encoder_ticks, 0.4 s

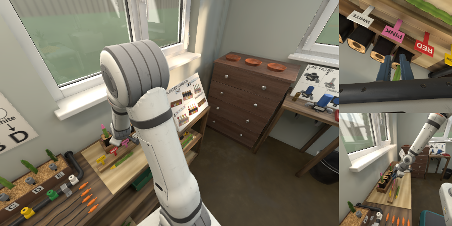R joints -4 18 133 14 -7 131, 561 30 144, 59 1 -80, -51 78 -36, 16. Torso joints 408. Camera -7 100 730, 63 -45 -64, -59 -81 0
2000,2247,3564,2206,1964,3536,16,408

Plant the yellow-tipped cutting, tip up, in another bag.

1978,2257,3507,2151,2181,3309,16,408
